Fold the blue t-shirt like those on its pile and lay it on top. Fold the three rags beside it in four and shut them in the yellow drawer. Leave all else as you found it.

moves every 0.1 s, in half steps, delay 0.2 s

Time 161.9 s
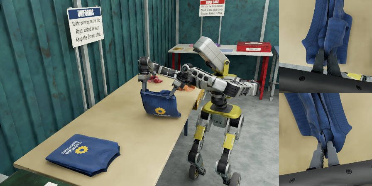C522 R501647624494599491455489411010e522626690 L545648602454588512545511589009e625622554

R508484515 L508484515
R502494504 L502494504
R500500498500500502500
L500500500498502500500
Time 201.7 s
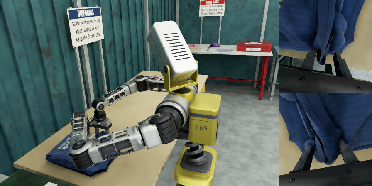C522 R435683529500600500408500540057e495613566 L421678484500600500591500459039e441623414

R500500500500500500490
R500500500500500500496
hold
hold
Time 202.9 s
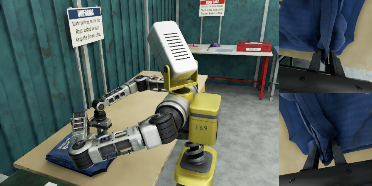C522 R435683529500600500408500540019e495613566 L421678484500600500591500459009e441623414

hold
R500500500500500500492 L500500500500500500495
R500500500500500500492 L500500500500500500495
R500500500500500500495
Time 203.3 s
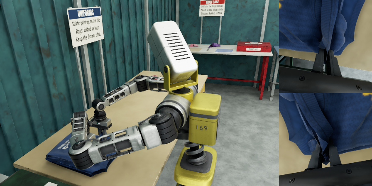C522 R435683529500600500408500540010e495613566 L421678484500600500591500459003e441623414

R500500500500500500495
hold
L500500500500500502490
hold
hold
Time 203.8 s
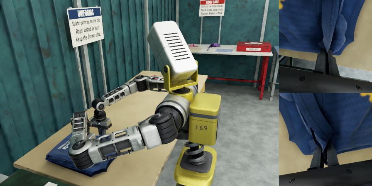C522 R435683529500600500408500540009e495613566 L421678484500600500591500459003e441623414

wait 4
R502500500502500502500 L500500498
R506496499505500508500 L504500498503498506500
R510494499505500514500 L506500495505498512500
R514492497508502515500 L508500495508500515500
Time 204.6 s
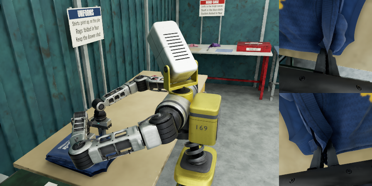C522 R435683529499600501409499540009e496612566 L421678484499600500591501459003e441623413

R514492497508500515500 L508500495508500515500
R514492497508500515500e512480517 L508500495508500515500
R514492497506500516500 L508500495508500515500
R514492497508500515500 L510500495508500515500
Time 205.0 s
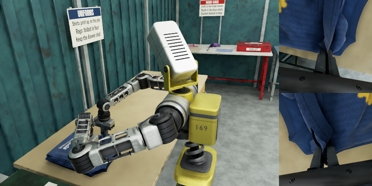C522 R438682528488599506409486540008e499609571 L423678483488599505591513460003e442624408

R514492497508500517500 L508500495508498515500
R514498495508500517500 L510502495508500517500
R516502494508500517500 L510506495508500517500
R516506496508500517500 L510508495506500518500
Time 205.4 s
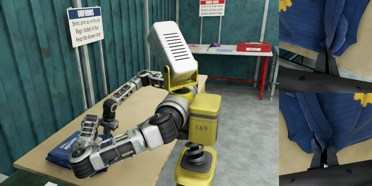C522 R441680528475596511412473539008e501607573 L425678481476597511589526462003e444625403

R516506496508500517500 L510506495506500518500
R516506496508500517500 L512506495508500517500
R516504496508500519500 L512508495508500517500
R516504496508500517500 L510508495508500519500
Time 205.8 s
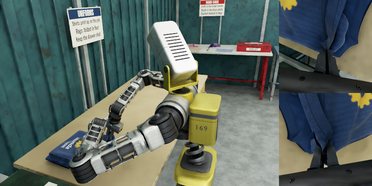C522 R444681527463592517416460537008e502607575 L427679480464592516584539463003e445627399

R516506496508500517500 L510506495508500519500
R516506496508500517500e498508496 L509506493508500517500
R518504496508500517500e495508492 L510506495508500517500
R518504496508500517500e495512492 L512506495508500517500
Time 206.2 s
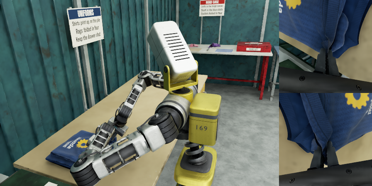C522 R448682526451585522423447534008e502609575 L429681479452585521578553466003e448629396

R516504496508500517500e495514494 L509506493508500517500e507506491
R510502497505500512500 L506504495505500512500e504500496
hold
L500500500
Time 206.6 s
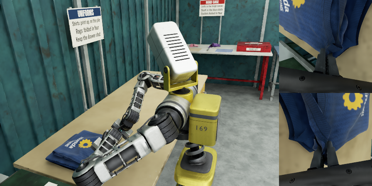C522 R451683525441577526430436531008e502611574 L431682478442577526571564469003e449631393

hold
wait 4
R504506500502500502500 L502508500500500502500
R506510499 L504514500500500504500
R506512499502500504500 L504518498501500506500
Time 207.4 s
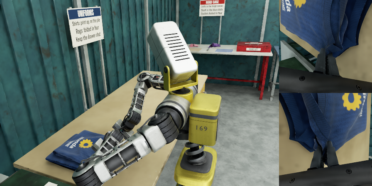C522 R451683525441576526430435531008e501612573 L431682478441577526570564469003e449632393

R506512499500500502509 L504518498500500504510
R506510497497500492500 L504512498497500494505
R506506497492500481510 L504504498492500483510
R504502500489500475504 L502500500490500477500
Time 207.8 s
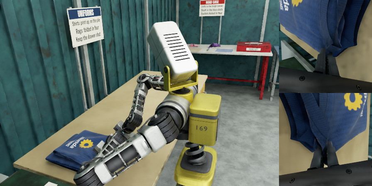C522 R452686525440575527431434530010e501613573 L432686477440575526569566469013e450633394

R502500500489500475500 L504500500489500475508
R502500498489500475507 L504500498489500475500
R504500498487500475511 L504498498489500475504
R506500497488500477500 L506498497490500477500
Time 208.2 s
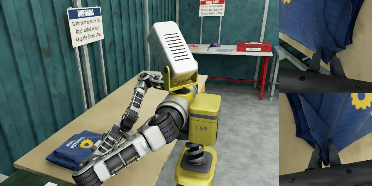C522 R453686524454586521421449535015e502611575 L433686477454586520579551465019e448630395

R506500497490500477504e500484502 L510500497490500477504
R508500497489500475500 L510500497489500475500
R508498497489500475504 L510498495489500475504
R508498497490500477500 L510498495490500477500
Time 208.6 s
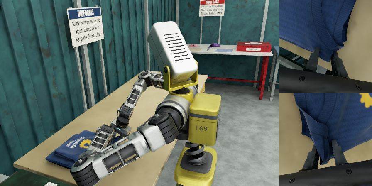C522 R454686524470595514414467538030e503608576 L435686477470594513586533462027e446628398

R510498495490500477500 L510500497490500477500
R517500492492500483500 L516500494492500483500
R523502490495500488500 L521500490495500488500
R529502489497500490500 L525502487495500492500
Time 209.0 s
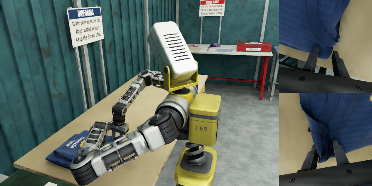C522 R456685523487599506409486540034e503608576 L437686476487599505591514460031e445627401

R529502489497500490500 L525502489497498492500
R527502487497500492500 L525502489497498490500
R527502487495500492500 L525502487495500490500
R527502487495500490500 L525502487495500492500
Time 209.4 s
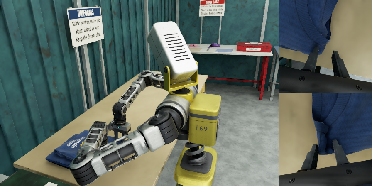C522 R462686520494600503409493540034e503609576 L442686473493600503592507460031e445628400

R525502489497500492500 L523502490497500492500
R516502494500500496500 L514502495
R506500497500500498500
R500500500
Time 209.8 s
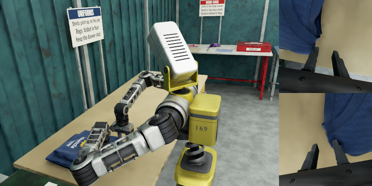C522 R468686518499600501408499540034e504610576 L447687471499600500592501460031e446628399

hold
hold
hold
hold
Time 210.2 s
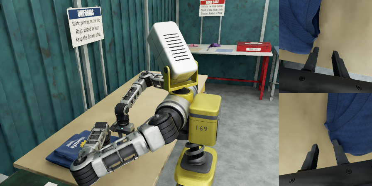C522 R468686518500600501408500540034e504610576 L447687471499600500592501460031e446628399

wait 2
R498472502500500500508 L496470500500500498509
R496442504498500500516 L494440501500500498518
R497430506e509458509 L494428499e496484498
R495432507500500500505 L492430499500502500505e492466501
R484436520502500502500 L474436501500502502500e488454503
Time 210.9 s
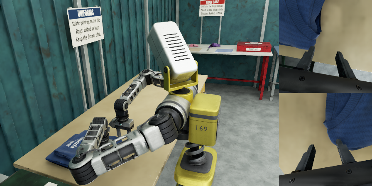C522 R467676519500600500409500540050e505605578 L446676471500600500592500460049e445625399

R473440533502500504505 L458440500500500504505
R468442539502502504500 L450442499500500504500
R466442540503500506505 L448442499503500506505
R466444540503500506500 L450444501503500506500
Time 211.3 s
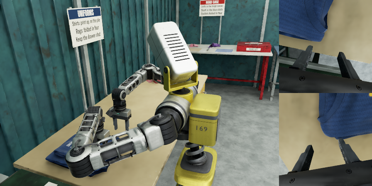C522 R462663524498600501409497541060e508598580 L438663471498600501591502459059e443617399

R466444540503500506505 L450444501503500506505
R466442540503500506500 L450444501503500506500
R470446537502500504500e510474503 L454448501503500506500
R482466524e506482501 L470466501
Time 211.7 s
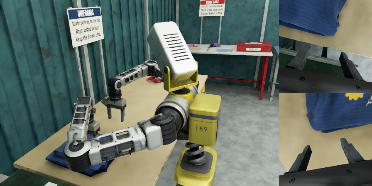C522 R455651533493600503409493540070e511593581 L427651471494600503591507459069e442612400

R495490509500500502500e502492500
hold
hold
hold
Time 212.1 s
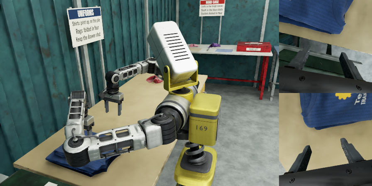C522 R453646536492600503409491540070e512590582 L424646471492600504591508459069e442610401

hold
R479514506503500506490 L480516518503500508490
R455528513505500514480 L460530538506500516480
R447536515508500515500 L451536549508500519500
R447536515508500517490 L451532549510500519490
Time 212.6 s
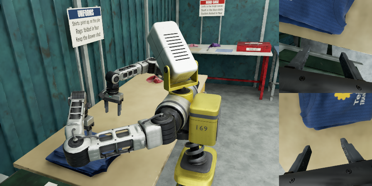C522 R450648537489599505409488540051e511592581 L421648474489599505591512460050e441611403

R449534513508500517500 L454532547510500519500
R449532515508500517490 L452534547508500519490
R449532515508500517500 L453534549508500521500
R449532515508500517490e485514487 L453532549508500521490
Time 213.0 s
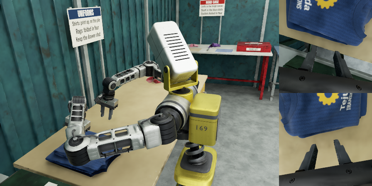C522 R438656540477597510411475539030e507596579 L411656484475596511588527461029e440615410

R449534515508500517500e485516487 L452532547510500519500
R449532515506500518490e485518487 L452532545510500519490
R449534513506500518500 L452532547508500519500
R449532515508500517490 L454532547508500519491
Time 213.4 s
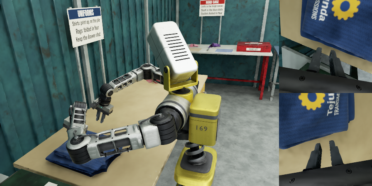C522 R427663544465592516415462537009e504600576 L400663494462591517583542463009e440619416

R451532515508500515500 L454532547510500519500
R451532513508500515500 L454532545510500519500
R459544510 L461544536505500514500e504518540
R469556507 L467556527
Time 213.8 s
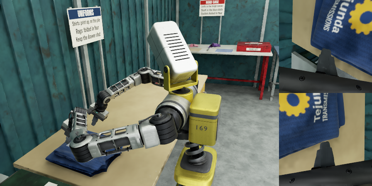C522 R416670547455587520421450535000e500605572 L390670505449583522576555466000e440624425

R473560507500500502500 L470562523
R474556505 L474558519
R484534504 L483534512
L494512503
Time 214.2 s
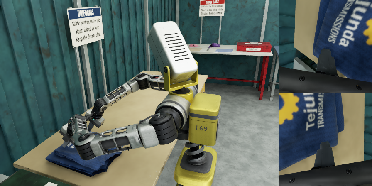C522 R409682549452585522422447534000e497614567 L383682511446581523574559467000e442628434

hold
hold
L500500500
R500502500
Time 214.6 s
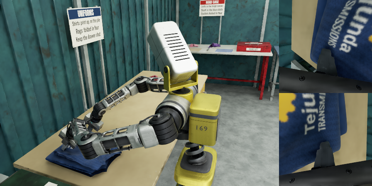C522 R408685549452585522422447534000e496615566 L382685512446581523574559467000e443629435

R500502500 L500500500
R498504500
R498504500
R498504500
R498504502 L498502502
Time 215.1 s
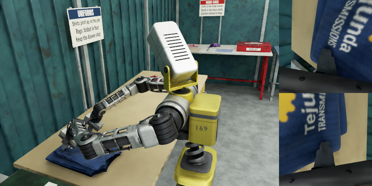C522 R408685549452585522422447534000e496615566 L382685511446581523574559467000e443629435

R498504502
L500500500
R496502500
R496504500
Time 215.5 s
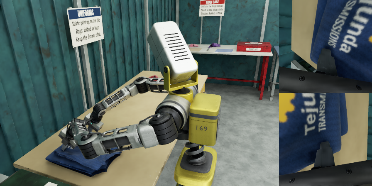C522 R407686549452585522422447534000e496616566 L381685512446581523574559467000e443629435

R498504500 L498502500
R498504502
hold
R498504500
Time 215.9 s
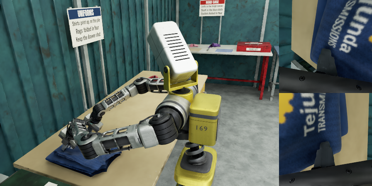C522 R407687549452585522422447534000e496616565 L381685512446581523574559467000e443629435

hold
hold
hold
hold
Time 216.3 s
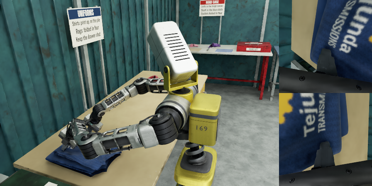C522 R407687549452585522422447534000e496617565 L381685512446581523574559467000e443629435

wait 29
R498502500 L498504500
R498504500 L496508500
R500506500 L496510502
R500506500 L496510502
R498508500 L496510502500500498500
R498508500 L496510500
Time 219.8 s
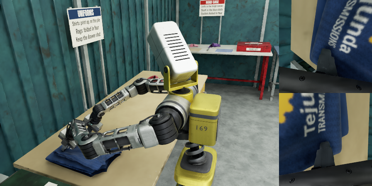C522 R406688549452585522422447534000e495617565 L381687512446581524574559467000e443630436

R498508500 L496510500
R498510500 L496512500
L496512500
L496510500
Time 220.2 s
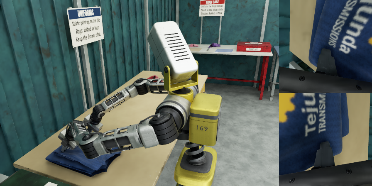C522 R406688549451585522423447534000e495617564 L380688512446581524574559467000e444630437

hold
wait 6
R492508499 L494508497
R486506497 L489506495
R481506496 L487506491
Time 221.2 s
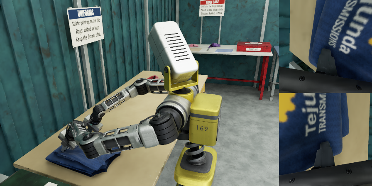C522 R406688549451585522423447534000e495618564 L380688512446581524574559467000e444630437

R480506496 L487508489
R480506496 L487508487
R480506496 L487508487
R480506496 L486508485
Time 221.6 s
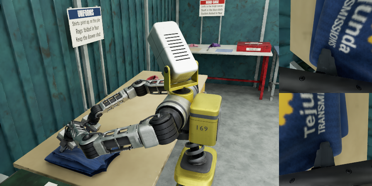C522 R402688549452585522422447534000e493619560 L378688511447581524574559467000e444630437

R480506496 L488508485
R480506496 L489508487
R480508496 L489508487
R480506496 L489508487
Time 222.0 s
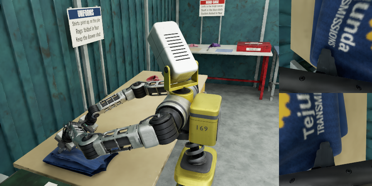C522 R398688548452585522423447534000e491620555 L376688509446581524574559467000e443630436

R480506496 L489508487
R480506496 L489508487
R481506496 L486508485
hold
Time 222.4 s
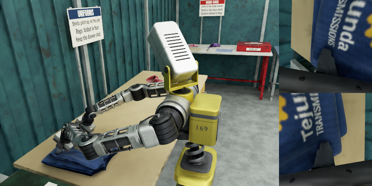C522 R394688547452585522422447534000e489621549 L375688507446581524574559467000e443630435

hold
R498506500
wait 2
R500482500 L497484494
R500458500 L499460494
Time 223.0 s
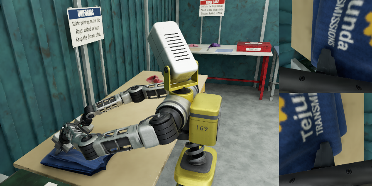C522 R393688547451585522423447534000e488622547 L374688506446581524574559467000e443630435

R502444500 L502444496
R508442497500500500516 L508440497500500498516
R530446497497500492500e514458541 L522446480497500492500
R554452497495500486531e517456553 L538452462495500486531
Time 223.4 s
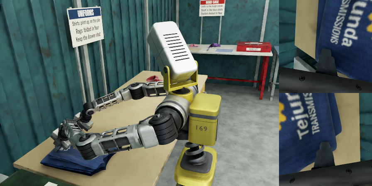C522 R394679547452585522422447534000e489616553 L374679505447581524574558467000e441626431

R566454497492500485500e526454558 L550456453492500483500
R568456497492500483516 L552456455490500481516
R568456497492500481500 L552458455490500479500
R568458495492500483516 L550456453492500479516e498472460
